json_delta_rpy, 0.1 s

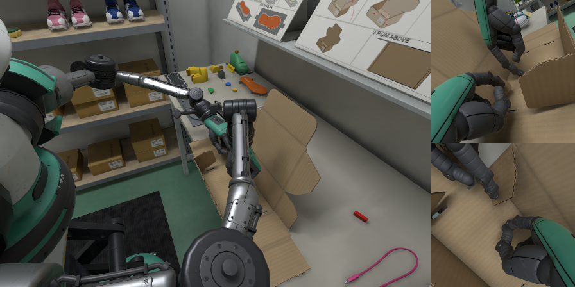R 473 0 891, -57 -17 -80, 80 11 -60, 0, tips 33 78 95, 29 110 121, 5 41 64, -10 37 59, -22 38 54. L 523 138 857, 2 -39 -92, -38 85 -37, 0, tips 33 -78 94, 30 -110 121, 5 -41 64, -10 -38 59, -22 -38 54. Base. Camera 305 -367 1371, 27 72 -64, 92 -38 -4

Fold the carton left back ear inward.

{"left": {"position": {"x": -1.1, "y": 1.4, "z": -0.5}, "rotation": {"roll": -0.1, "pitch": -0.1, "yaw": 0.2}}}
